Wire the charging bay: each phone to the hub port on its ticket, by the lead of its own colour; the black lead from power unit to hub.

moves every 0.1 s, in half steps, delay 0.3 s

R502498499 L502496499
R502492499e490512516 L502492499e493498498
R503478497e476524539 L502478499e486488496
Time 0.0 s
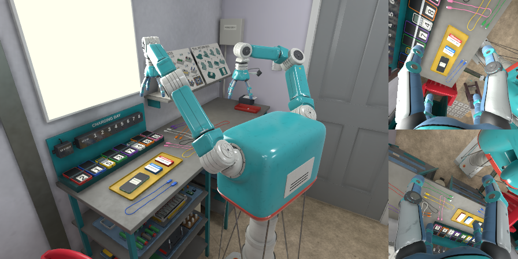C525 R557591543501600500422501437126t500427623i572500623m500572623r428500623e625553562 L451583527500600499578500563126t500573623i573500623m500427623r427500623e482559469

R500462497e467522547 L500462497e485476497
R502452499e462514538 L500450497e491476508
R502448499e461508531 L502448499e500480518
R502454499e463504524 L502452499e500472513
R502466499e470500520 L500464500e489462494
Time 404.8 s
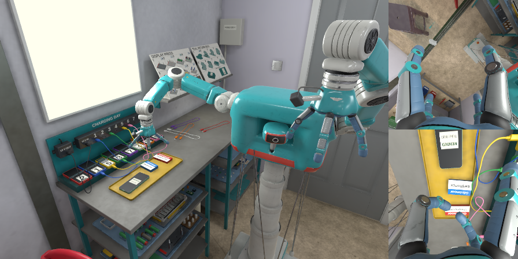C525 R441653521500600500480500598017t500485611i596500608m500515611r404500609e475577580 L574567369500600500417500556126t500573623i573500623m500427623r427500623e623546410

B432500500
B435500501
B440500501
B442500501
B447500501
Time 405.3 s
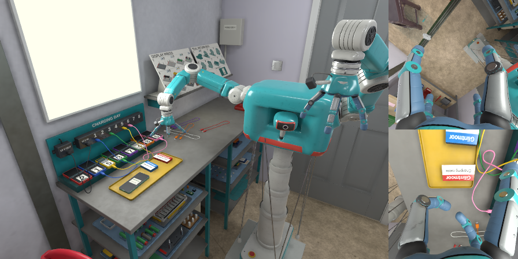C525 R463653553500600500480500598017t500485611i596500608m500515611r404500609e497577613 L595567400500600500417500556126t500573623i573500623m500427623r427500623e645546442

B452500501
B458500501
B464500501
B471500501
B477500501
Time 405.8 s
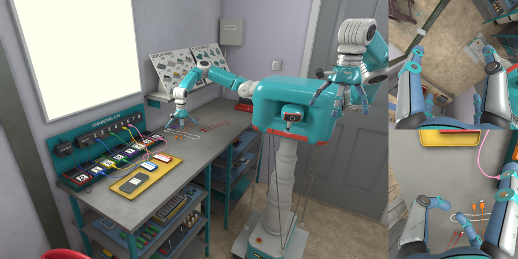C525 R480653579500600500480500598017t500485611i596500608m500515611r404500609e514577638 L612567426500600500417500556126t500573623i573500623m500427623r427500623e662546468

B484500501
B492500501
hold
hold
hold
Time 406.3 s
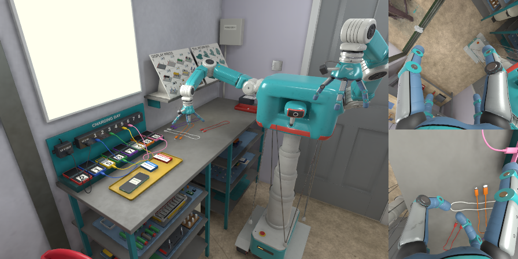C525 R488653591500600500480500598017t500485611i596500608m500515611r404500609e522576650 L620567439500600500417500556126t500573623i573500623m500427623r427500623e670546480

hold
R512512514500516497500 B500500500
R520530523500534494500
R528546536501552492500
R535560544499564490500
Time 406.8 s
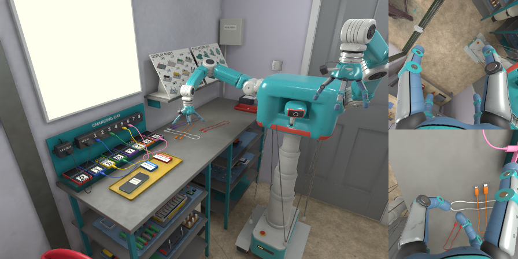C525 R489653591500600500480500598017t500485611i596500608m500515611r404500609e523577651 L621567439500600500417500556126t500573623i573500623m500427623r427500623e670546481

R528568545498566489500
R514570541497560490500
R492568531496546493500
R479564521498532494500
R481554511497520497500
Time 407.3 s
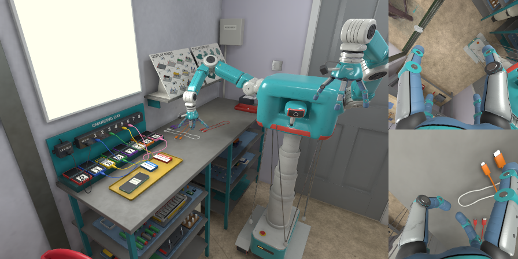C525 R496667601508600498529500596017t500485611i596500608m500515611r404500609e525572651 L621567439500600500417500556126t500573623i573500623m500427623r427500623e670546481

R488540505499510498500
R494526502500504500500
R498516501
hold
R501500502
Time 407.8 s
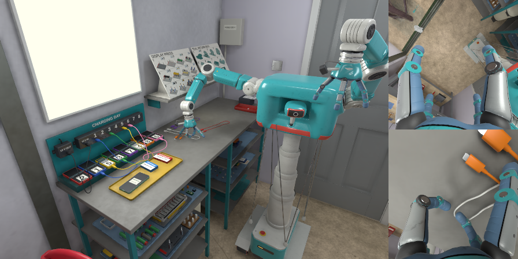C525 R492684605512599492554500584017t500485611i596500608m500515611r404500609e522586654 L620567439500600500417500556126t500573623i573500623m500427623r427500623e670546481

hold
hold
hold
hold
R501498502
